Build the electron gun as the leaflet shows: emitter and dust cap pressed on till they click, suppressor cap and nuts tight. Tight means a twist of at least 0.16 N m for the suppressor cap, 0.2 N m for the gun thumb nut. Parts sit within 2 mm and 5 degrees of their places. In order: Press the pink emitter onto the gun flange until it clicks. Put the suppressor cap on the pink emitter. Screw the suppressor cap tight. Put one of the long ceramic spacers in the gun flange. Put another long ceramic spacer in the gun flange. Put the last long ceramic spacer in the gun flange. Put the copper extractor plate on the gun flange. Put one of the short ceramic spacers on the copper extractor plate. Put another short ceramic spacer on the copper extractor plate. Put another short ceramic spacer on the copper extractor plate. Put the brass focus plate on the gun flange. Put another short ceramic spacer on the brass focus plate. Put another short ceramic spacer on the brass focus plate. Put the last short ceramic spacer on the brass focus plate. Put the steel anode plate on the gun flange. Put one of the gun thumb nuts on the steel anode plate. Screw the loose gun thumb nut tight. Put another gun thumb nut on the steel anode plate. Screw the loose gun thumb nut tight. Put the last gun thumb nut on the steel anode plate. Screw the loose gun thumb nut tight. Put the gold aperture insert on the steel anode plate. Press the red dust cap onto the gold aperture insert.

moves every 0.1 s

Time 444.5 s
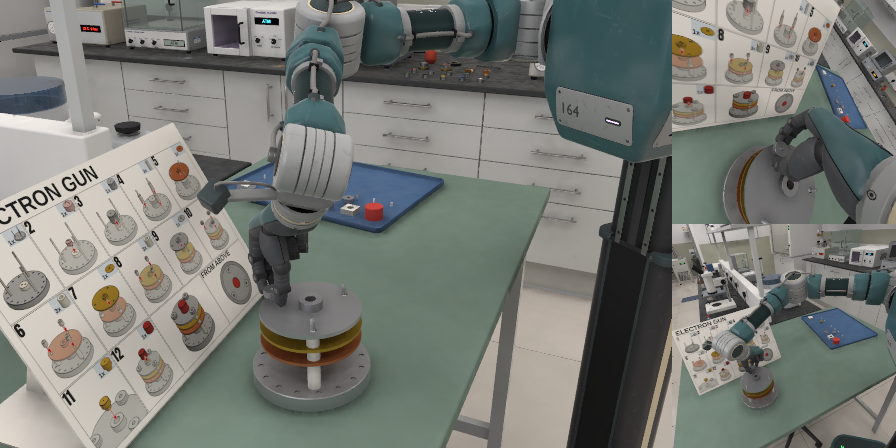C525 R478602428500600500458500591025t514527624i524564625m507570627r490543556l478542551e498533483

R503501499500486500500i500507500r500500504l501498505
R502500500500473500500i500506499m499499498r500499503l500498503
R501500500500458500500t500498500i500503500m499498499r500498506l501498505e494485521
R501500500500450500500i500500501r500499504l500500503
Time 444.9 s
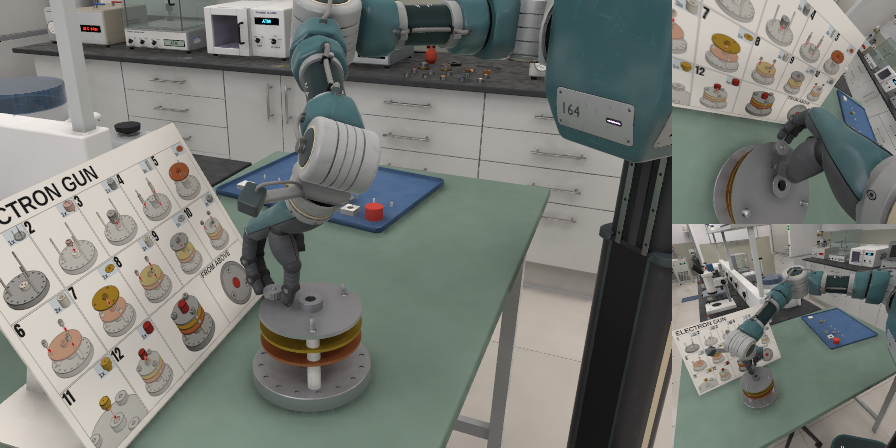C525 R479602427500600500426500567032t515524624i524571625m506571625r490542561l478540555e496529489

R502500500500448501500i500499500
R502500500499447501500i500498500m500499500r500500502l500500502e494489541
R502499500499447501500
R501499500500447501500e498493546
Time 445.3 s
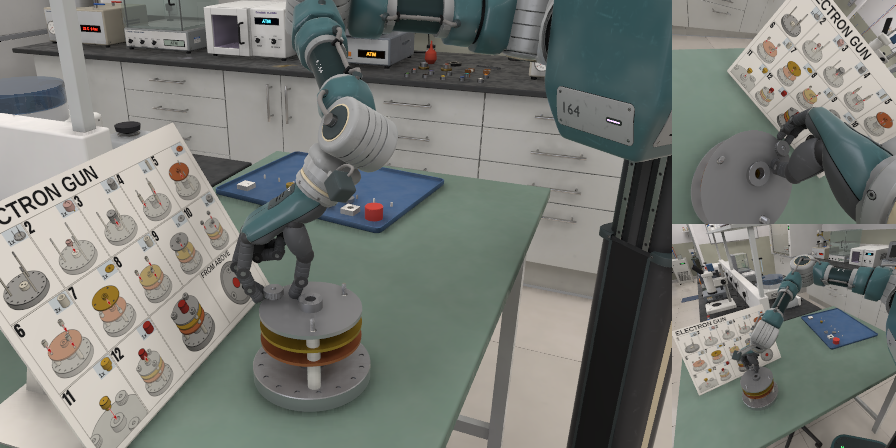C525 R479603427500600500400500494031t515524624i524569625m506570625r490541565l478540559e494524506

R501499500500447500500r500499501e501492542
R501499499499450500500l500499501
R503500499499454500500r500499501e503494528
R501500500499458500500t500501500e504485515
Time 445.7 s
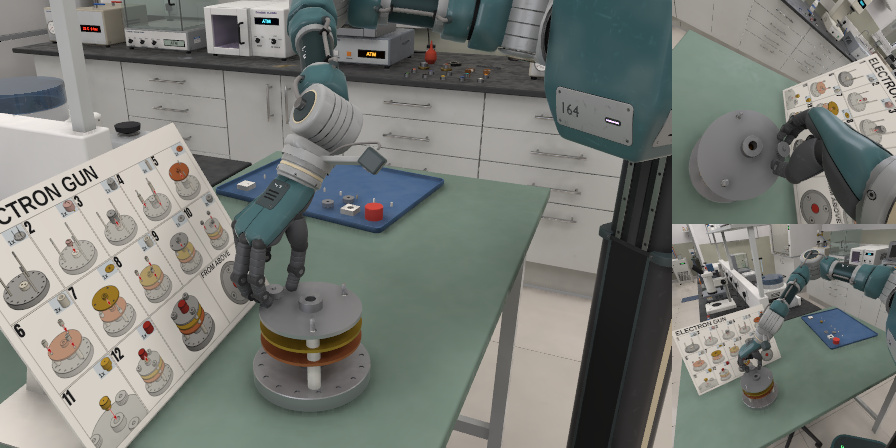C525 R479603428500600501431501427031t515524624i523569625m506569625r490540566l478539560e495521521

R500499499499466500500
R500499499499473500500
R499499499499476500500
R499499500499477501500e498516508
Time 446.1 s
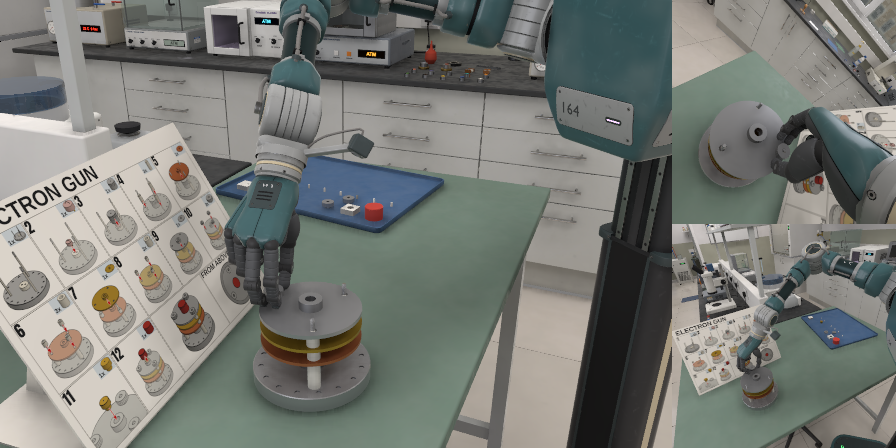C525 R479603427501600501471501404030t515524624i523569625m506569625r490540566l478539560e496516523

R500499500499475501500e496537513
R501500501500472501500e497547513
R501500501500470501500
R501500500500467500500
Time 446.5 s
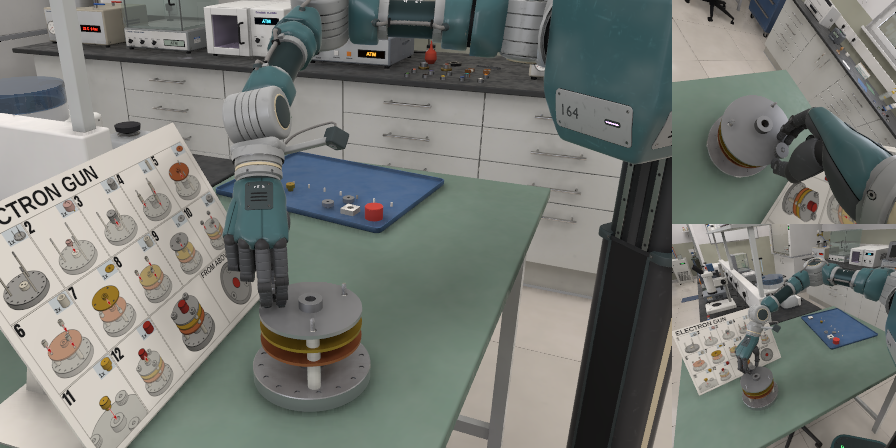C525 R479603428500600500511500401030t515525624i523569625m506569625r490540566l478539560e495532527

R501500499500459500500e499542482
R502501499500452501500
R502502500500449501500
R502500499500452500500e500506451
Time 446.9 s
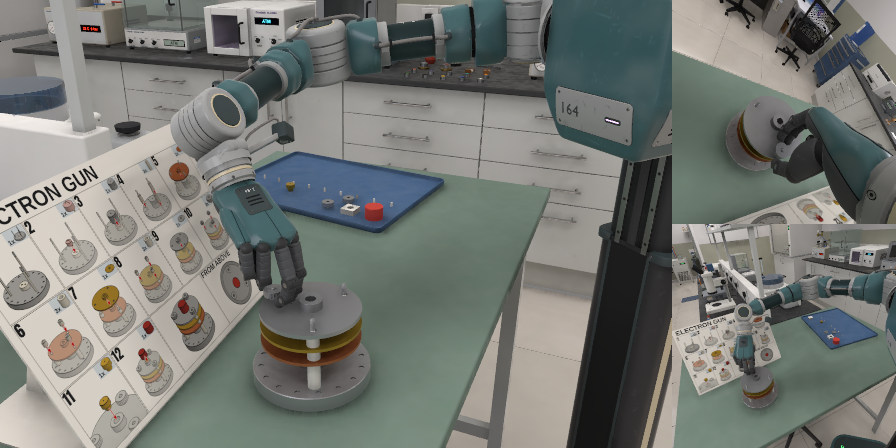C525 R479603428500600500571500430030t515525624i523569625m506569625r490540566l478539560e494545515

R502500499500471500500
hold
R501499502501498501500
hold
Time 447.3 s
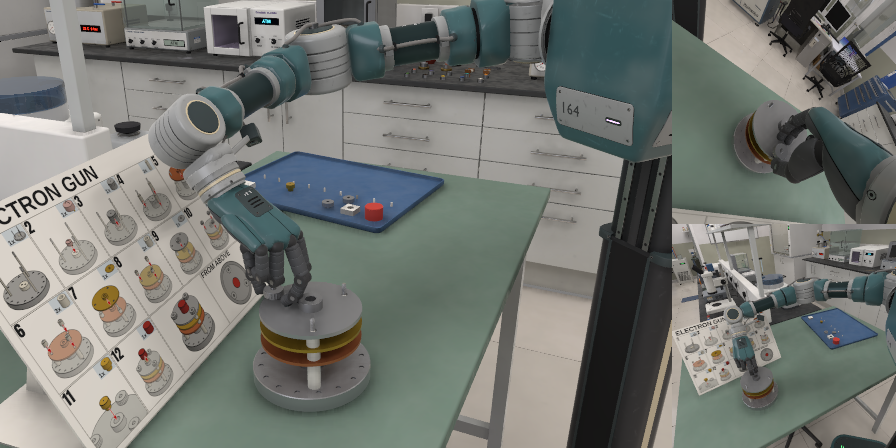C525 R479602428501600499587499451030t515525624i523569625m506569625r490540566l478539560e494545507

R501500499
hold
hold
hold
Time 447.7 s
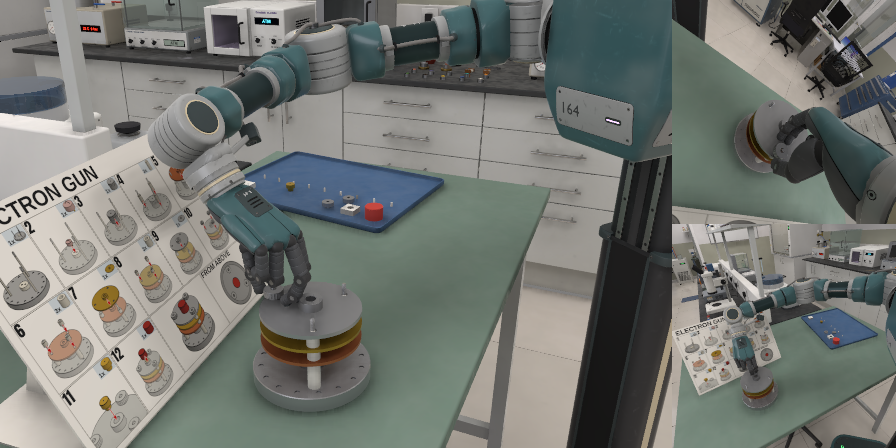C525 R479602428500600500587500451030t515525624i524569625m506569625r490540566l478539560e494545507

R502500499500502500500t500503500i500497500m500497500
Rt500504500i500495500m500495500
R501500500500502501500t500504500i500495500
R501500500500503501500t500499500i500495500m500495500
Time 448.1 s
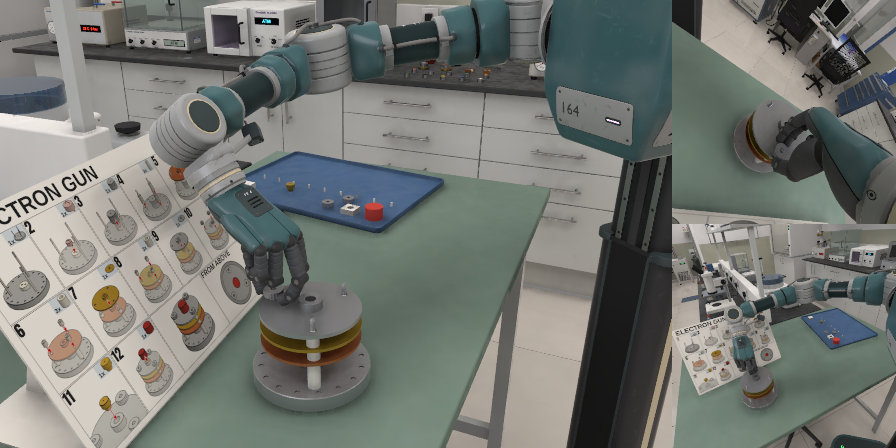C525 R479602427500600500586500448023t515527624i524565625m506565625r490540566l478539560e494545507

R501500500500504500500i500495500m500495500
R502500500500505500500i500495500m500495500
R502500500500510500500i500494500m500495500
R501500500500518500500i500494500m500500499e499498516
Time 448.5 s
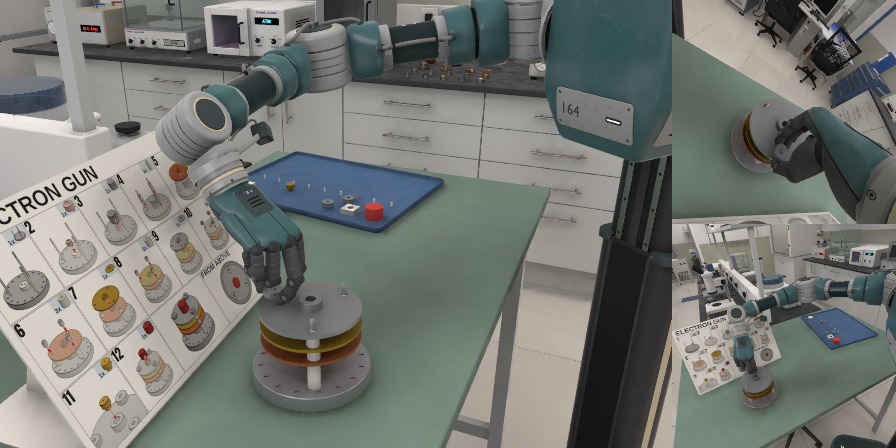C525 R479602427500600500578499438020t515525624i524560626m506560626r490540566l478539560e494545511

R500500500500532500500t500504499i500498499m500498499
R500500500500545500500t501511498i499496498m500496498r500500498l501501498
R500500500500546500500t502517496i498494497m500492497r500500497e502485534
R500499500500541500500t502516496i498492497m499490496l501501497e502476525
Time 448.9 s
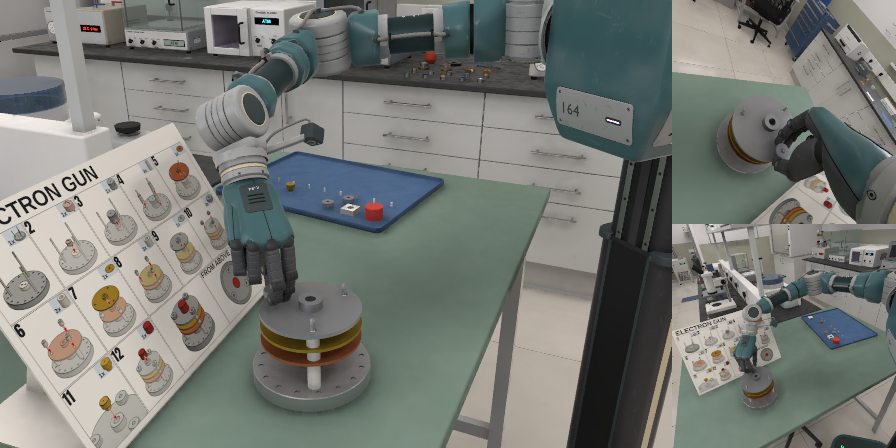C525 R479603427501600500528500404016t515529624i524559625m507561625r490540564l479540558e494541524

R500499500500538501500i498491497m499489496r500500497l501500497
R501499500500534501500r500500497e502475510
R501499500500531500500r500500497l500500498
R502499501500531499500t501515496m500489495r500500497l500500498e501491503
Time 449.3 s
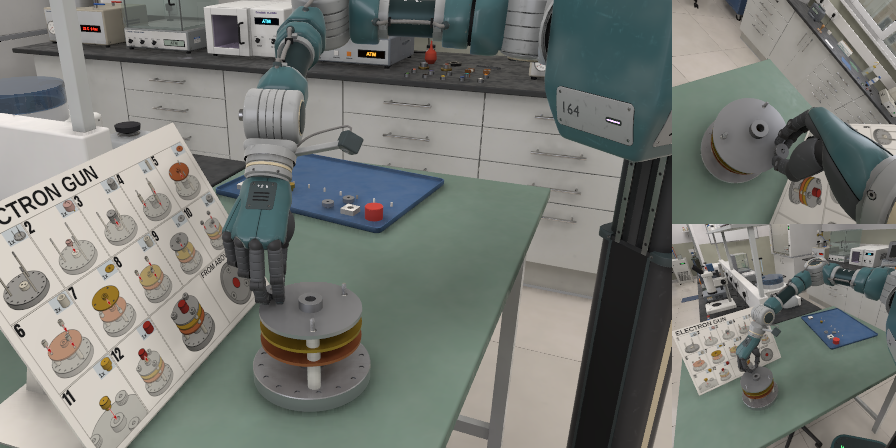C525 R479603427500600500478500402016t515529624i524558625m506561626r490540561l479540555e495531529

R502500501500532500500e500503500
R502500501501534500500r500501497l500501498
R502500501501536500500
R503500501501541500500
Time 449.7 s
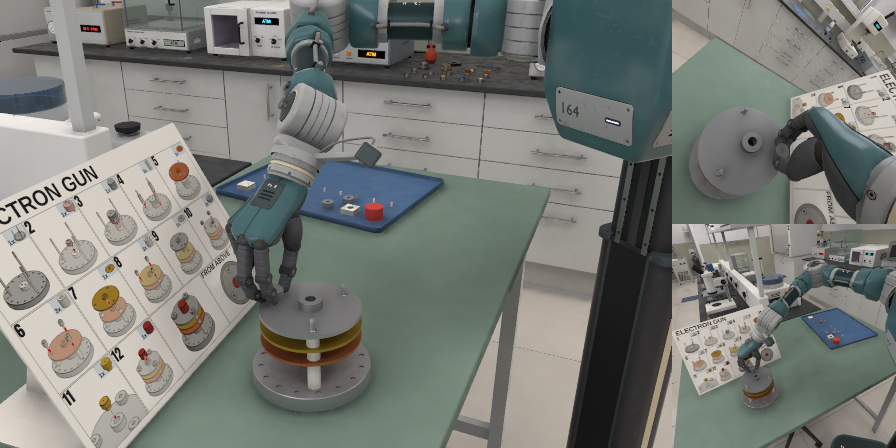C525 R478603427501600500432500426016t515530624i524559625m506562626r491541558l479541553e495532527

R503500501501548500500t502514496m499487495r499501498l500501498e495508471
R503501501501553500500
R503501501501554500500e498508453
R503501501501554499500t501513496m499488495r500502499
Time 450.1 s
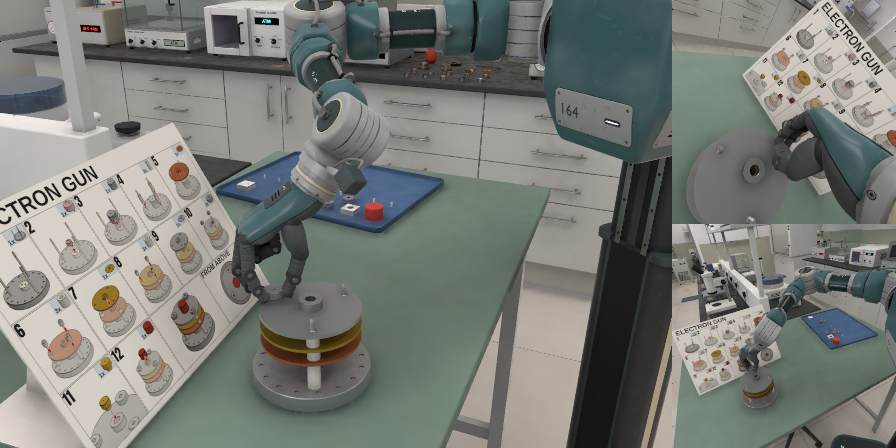C525 R478602427500600499400500496016t515530624i524559626m506561626r490541556l478541551e493536513

R504501501502554499500e503510453
R505502501502553499500e506510453
R505502500502553499500e508496454
R505502500502554498500e511489455
